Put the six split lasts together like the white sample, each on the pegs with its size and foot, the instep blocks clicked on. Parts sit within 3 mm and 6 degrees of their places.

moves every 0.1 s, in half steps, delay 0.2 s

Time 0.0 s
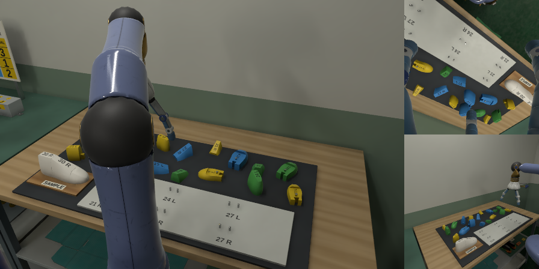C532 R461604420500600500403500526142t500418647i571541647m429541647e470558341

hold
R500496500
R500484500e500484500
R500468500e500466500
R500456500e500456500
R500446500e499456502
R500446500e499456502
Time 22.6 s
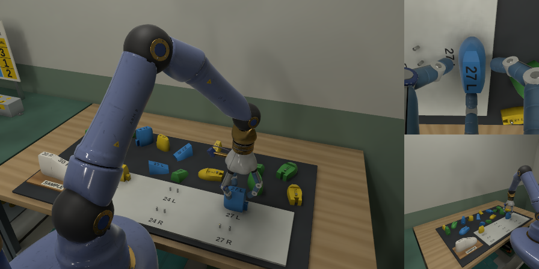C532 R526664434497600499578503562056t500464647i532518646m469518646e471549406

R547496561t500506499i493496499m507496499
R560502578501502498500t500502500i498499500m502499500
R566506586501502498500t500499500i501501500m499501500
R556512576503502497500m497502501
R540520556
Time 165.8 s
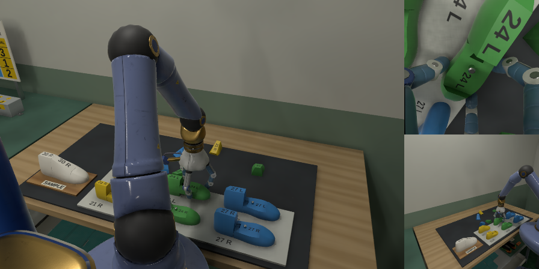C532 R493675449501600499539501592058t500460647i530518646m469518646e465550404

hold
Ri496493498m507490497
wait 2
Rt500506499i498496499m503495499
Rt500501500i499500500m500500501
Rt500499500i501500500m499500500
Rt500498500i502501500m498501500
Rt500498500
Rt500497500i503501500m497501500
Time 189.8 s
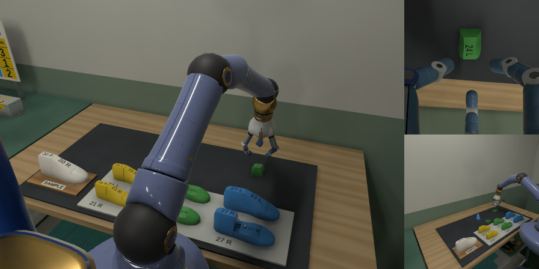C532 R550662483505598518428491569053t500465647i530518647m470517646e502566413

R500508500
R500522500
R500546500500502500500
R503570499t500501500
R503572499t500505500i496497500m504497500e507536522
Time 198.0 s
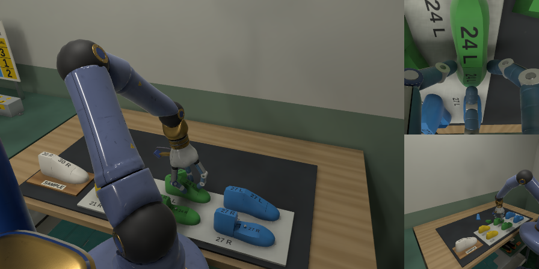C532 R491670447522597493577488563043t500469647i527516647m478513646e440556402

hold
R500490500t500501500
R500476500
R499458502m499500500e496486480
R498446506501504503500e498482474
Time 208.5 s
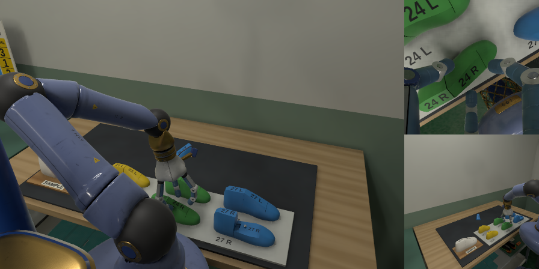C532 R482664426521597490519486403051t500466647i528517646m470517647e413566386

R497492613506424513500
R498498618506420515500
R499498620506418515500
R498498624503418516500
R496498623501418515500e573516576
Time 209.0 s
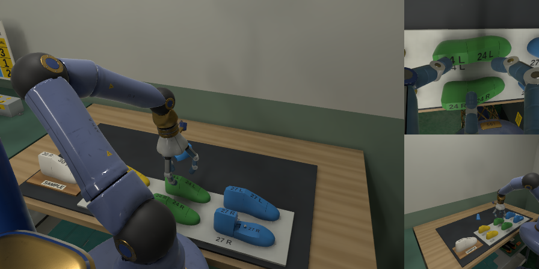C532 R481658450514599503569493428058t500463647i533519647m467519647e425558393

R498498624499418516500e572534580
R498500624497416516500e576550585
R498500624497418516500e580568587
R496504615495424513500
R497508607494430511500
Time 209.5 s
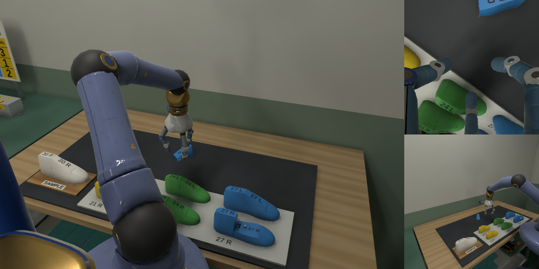C532 R480658482497600504600503494059t500463647i533519647m467519647e444565413

R499518582495446509500
R500528555496462507500
R499524527498480506500
hold
hold
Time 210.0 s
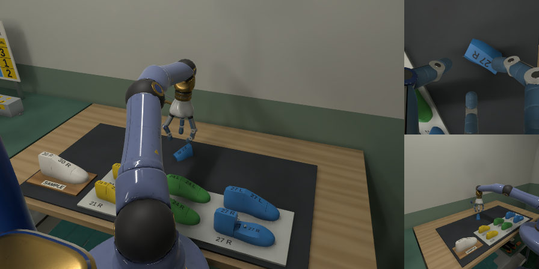C532 R479661505490599493588512546059t500463647i533519647m467519647e465589431

hold
R500514500
R500532500
R500558500
R502574501502500501500t500503500i498499500m503499500
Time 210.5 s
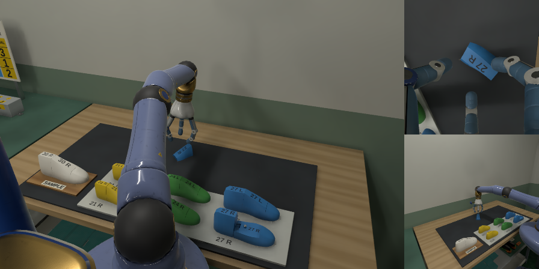C532 R479663507488599493586514549059t500463647i533519647m467519647e467593432

R502566501t500506500i496498500m505497500
R502544501
R500522500t500506500i496498500m505497500
Ri496498500m505497500
Ri496498500m501500500
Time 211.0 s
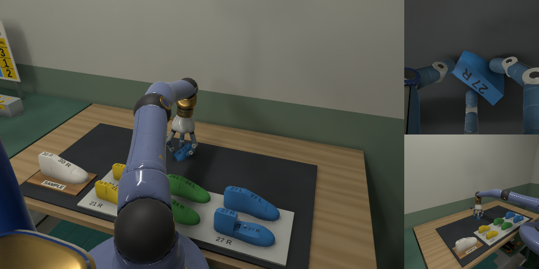C532 R480678507488599493586514549051t500468647i530517647m471517647e467599434

Rt500502499i499499499m503499499
Rt500505498i495497498m507497497
Rt500506498i493496497m509495497
Ri492496498
R501498498m508497498
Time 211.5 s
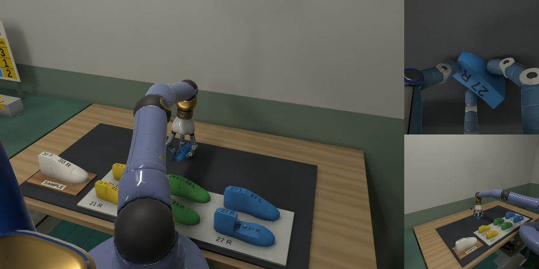C532 R480679507488599493586514549044t500473646i528515646m473515646e466599434

R501490498
R500480500
R500464500
R500454500
R500460500i493499498m507499498
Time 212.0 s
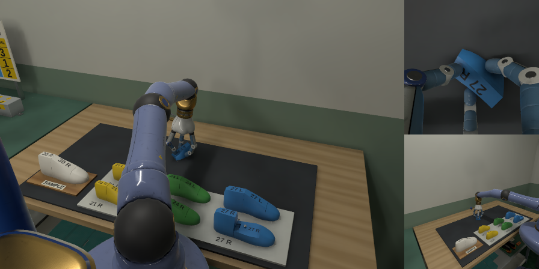C532 R479677507488599494586514549039t500477645i527513646m474512646e466598434

R502472501i494499498m506499498
R501486498t500499500
hold
hold
Rt500501500i493498498m507499498
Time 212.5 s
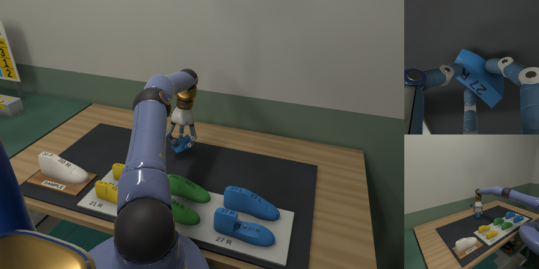C532 R480669507488599494586514549039t500477645i528513646m474512646e467594433

R503496499500498500500
R509484486500490500500
R518466466500478500500e480454485
R535440434500458500500
R551426408501440498500
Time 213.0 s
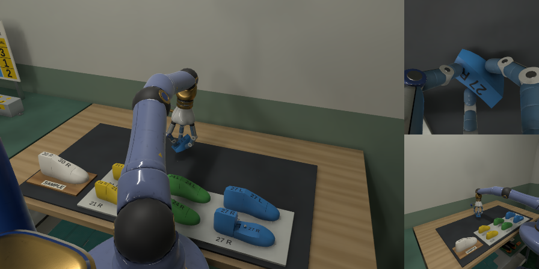C532 R480668506488599493585514551039t500477645i528513646m474512646e466592432

R560438387498430499500i493499498
R562460380496424499500
R566480377496420499500
R566492377496420499500t500499500i494499499m506499499
R566498377496420499500
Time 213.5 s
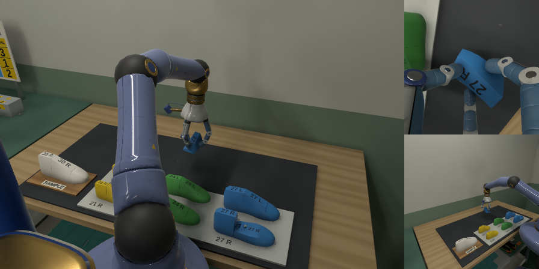C532 R493654482493599489548513587038t500477645i527513646m474512646e462567420

R566500377497420497500e518438436
R566498375497420497500t500495502i496501501m502502501e521442433
R566498377497420497500e529446429
R568500377496422499500i495501500m503503500e534450425
R568500377496422499500i495500499m504501499e537454422
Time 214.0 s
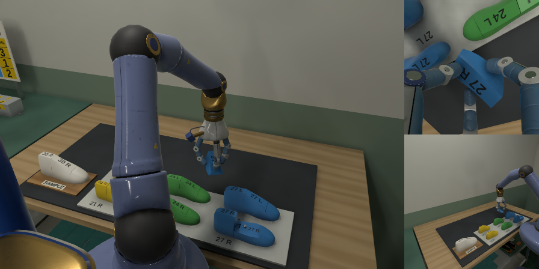C532 R510653450503599487478513597040t500476645i528513647m474513647e467548402

R566498375497420497500i494500499m505501499e537458417
R565498379499422497500m505500499
R557502395499432497500m506499499
R546508414497446497500i494499498m506499498
R529530447497466497500i493498498m507498498
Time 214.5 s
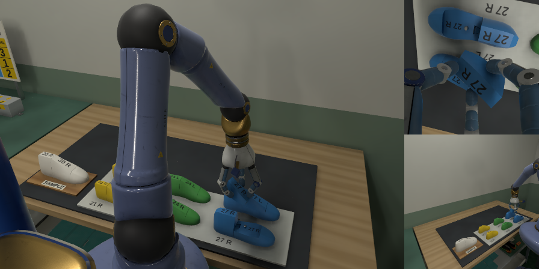C532 R528653418512599492420514559044t500472647i527515648m473516648e477536381

R515552474498484499500
R507554492498494499500i493498498m507498498
R503542497i492498497m508498498
R499522497m508498497
Ri492498497m509498497
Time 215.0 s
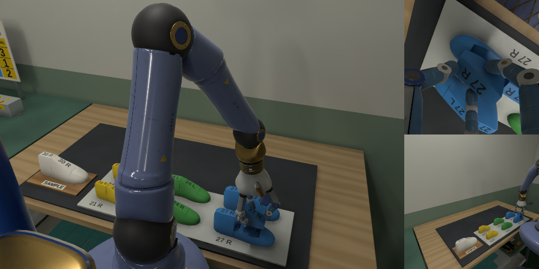C532 R535662405514599495407515534043t500472647i526515648m473515647e483537381

Ri492498497
Ri491498497m509498497
Rm510498497
hold
R498500499501502498500i490499497
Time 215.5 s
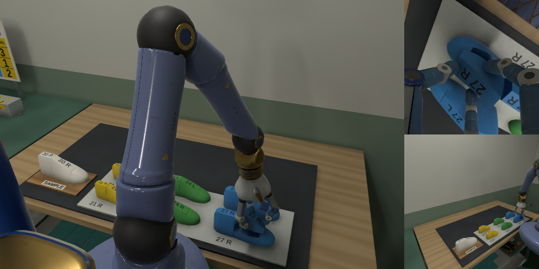C532 R534665405515599495407516534042t500472647i526514647m474514647e483538383

R492500499498504493500m511498497
R485502499497504490500
R484504499498506489500i489499497
R488504498499506489500m512498497
R492504499498502493500
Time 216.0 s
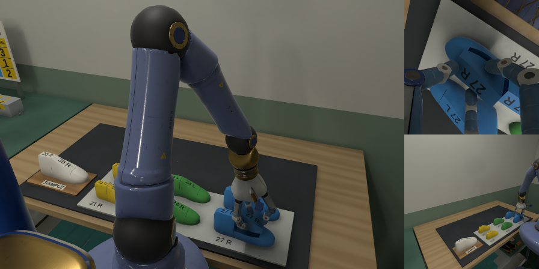C532 R533665405519598493409521536042t500472647i526514647m474514647e481538384

R496506501i488499497
R498510499
R500512500m513498496
R500514500i487498496
R500516500
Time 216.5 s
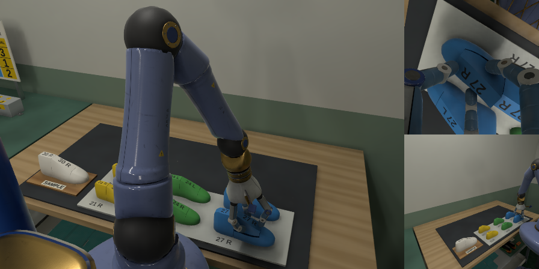C532 R531667405523597492411525538042t500472647i526515647m474514647e477538386

R500514500
Ri486498496m514498496
R502502501501500498500
R503496499m515499496
R503490499i485499497m515499496
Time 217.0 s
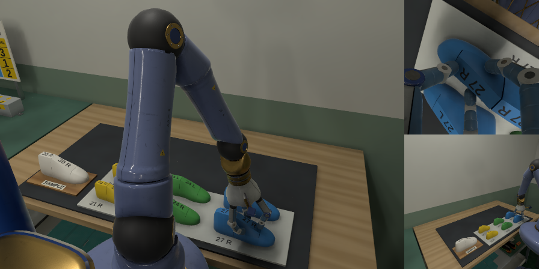C532 R531669405523597492411524538042t500472647i526513646m474513646e479540389

R502486501m515499496
R500484500
R500486500500500500500i484498496m515498496
R500492500i484498495
Rm516498495
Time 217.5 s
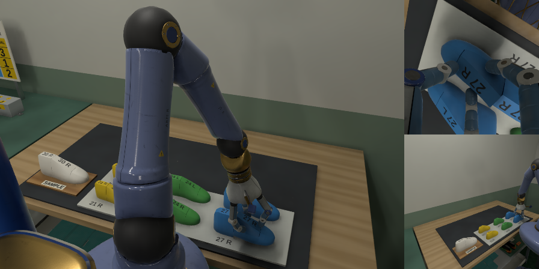C532 R531667405524597492411525538042t500472647i526515647m474514647e477538386

hold
Ri484498494
R500502500
R499506502499498497500i483497494m517498494
R497510501497498497500
R497510501497498497500i483497494
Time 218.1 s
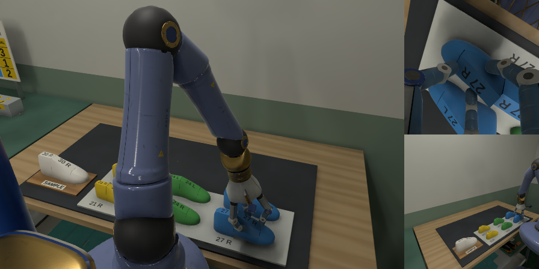C532 R531667405524597492411525538042t500472647i526515647m474515647e477538386

R498508499497498497500t500495500i487500494m513500494
Rt500492500i491502495m509502495
Ri492503495m508503495
Ri493502496m508503496
Ri494502497m507502497
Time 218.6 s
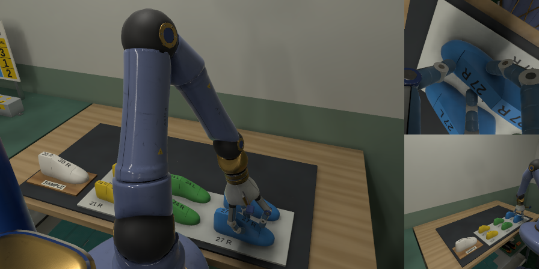C532 R531669405527596490411528536047t500466647i526516646m474516646e476540390

Ri495502498m506502498
R497490501i496502499m505502499
R496474499i497502499m504502499e485488476
R494446498t500495500i503503500m498504500e478476446
R491414495t500489500i513505502m490507501e482462405
R492396493t500485500i520507503m480507502
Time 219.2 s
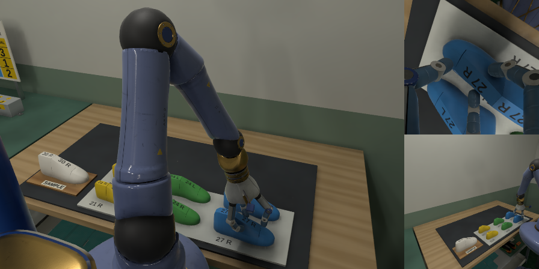C532 R531666405527596490411529536049t500464647i524519644m476519644e474539388

R491392490t500483500i522508502m477508502
R495406490t500484500i519508501m479507501
R498432493
R499460497
R500482500
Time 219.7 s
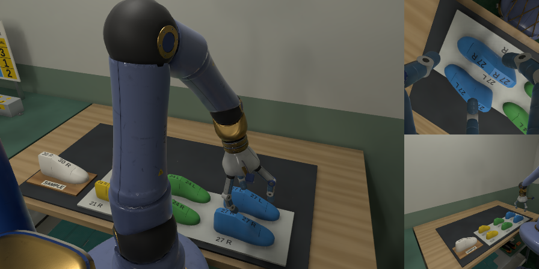C532 R529642403527596491411528536094t500444647i547528647m453528647e480531354

hold
hold
hold
hold
hold
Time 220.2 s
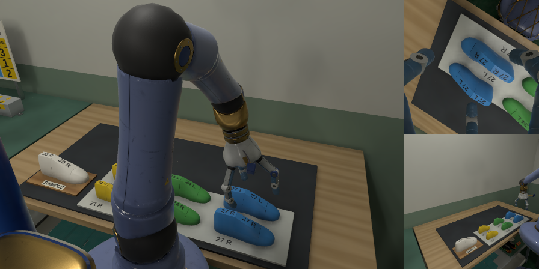C532 R529637403527596490411528536107t500439647i553531647m447531647e483531348

hold
hold
hold
hold
hold
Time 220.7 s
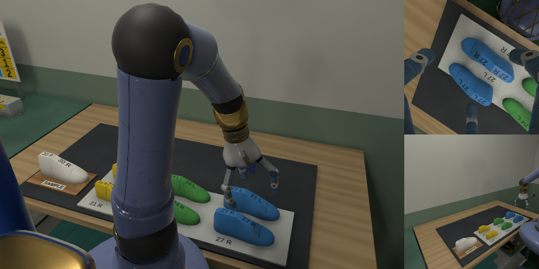C532 R529637403527596490411528536107t500439647i553531647m447531647e483531348

hold
hold
hold
hold
hold
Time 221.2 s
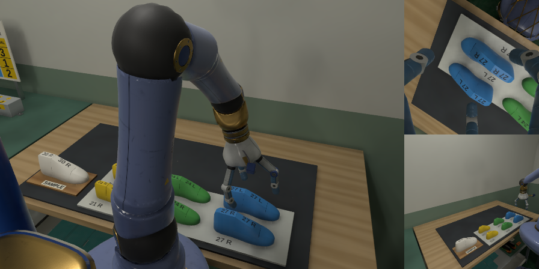C532 R529637403527596490411528536107t500439647i553531647m447531647e483531348

done
